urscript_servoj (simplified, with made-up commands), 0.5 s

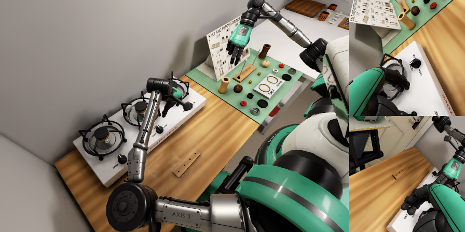R joints 71 65 -46 90 118 -106 -72, 422 -306 313, 0 0 -100, -26 97 0, 41, tips 15 19 125, 24 75 126, 7 75 126, -10 41 66, -21 39 59. L joints 74 41 -68 103 82 -71 -26, 481 58 209, 14 14 -98, -18 98 11, 75, tips 15 -1 125, 24 -92 126, 7 -91 126, -10 -41 66, -21 -39 60. Torso joints 318. Base. Camera 152 379 790, 40 -43 -81, -71 -71 2
right: servoj([1.2318, 1.1274, -0.7992, 1.5668, 2.0652, -1.8489, -1.2610])
right: rq_move(146)
right: set_thumb([0.015, 0.019, 0.125])
right: set_index([0.024, 0.075, 0.126])
right: set_middle([0.007, 0.075, 0.126])
right: set_ring([-0.010, 0.041, 0.066])
right: set_little([-0.021, 0.039, 0.059])
left: servoj([1.2875, 0.7165, -1.1796, 1.7996, 1.4314, -1.2366, -0.4457])
left: rq_move(55)
left: set_thumb([0.015, -0.001, 0.125])
left: set_index([0.024, -0.092, 0.126])
left: set_middle([0.007, -0.091, 0.126])
left: set_ring([-0.010, -0.041, 0.066])
left: set_little([-0.021, -0.039, 0.060])
set_torso([0.318])
set_base([0.000, 0.000, 0.0000])

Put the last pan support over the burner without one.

right: servoj([1.2309, 1.1274, -0.8001, 1.5671, 2.0638, -1.8481, -1.2619])
right: rq_move(145)
right: set_thumb([0.015, 0.019, 0.124])
right: set_index([0.024, 0.074, 0.126])
left: servoj([1.1415, 1.0134, -1.0827, 2.0387, 1.7888, -1.2897, -0.8047])
left: rq_move(57)
left: set_thumb([0.014, -0.002, 0.124])
left: set_index([0.023, -0.091, 0.125])
left: set_middle([0.006, -0.091, 0.126])
left: set_little([-0.021, -0.039, 0.059])
